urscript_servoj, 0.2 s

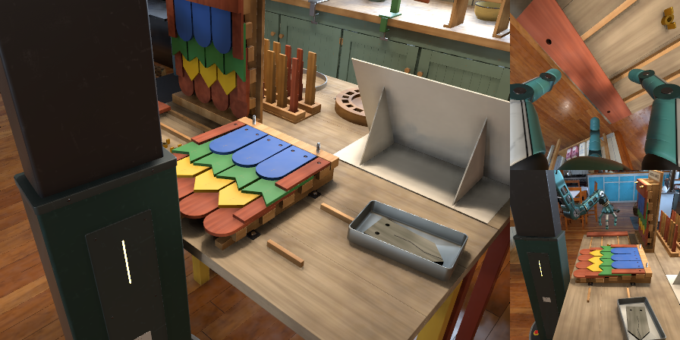R joints 33 19 94 -16 -78 -160, 441 -270 96, -6 1 -100, -57 82 4, 114, tips 0 -65 152, 56 32 153, -57 33 153. Torso joints 758. Base. Camera -787 204 633, 66 -53 -53, -62 -79 1
servoj([0.5709, 0.3235, 1.6456, -0.2749, -1.3674, -2.7871])
rq_move(58)
set_thumb([0.000, -0.065, 0.152])
set_index([0.056, 0.032, 0.153])
set_middle([-0.057, 0.033, 0.153])
set_torso([0.758])
set_base([0.000, 0.000, 0.0000])

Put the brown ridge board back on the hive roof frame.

servoj([0.5457, 0.3246, 1.5179, -0.2599, -1.2205, -2.7797])
rq_move(57)
set_index([0.056, 0.033, 0.153])
set_base([0.000, 0.000, -0.0004])
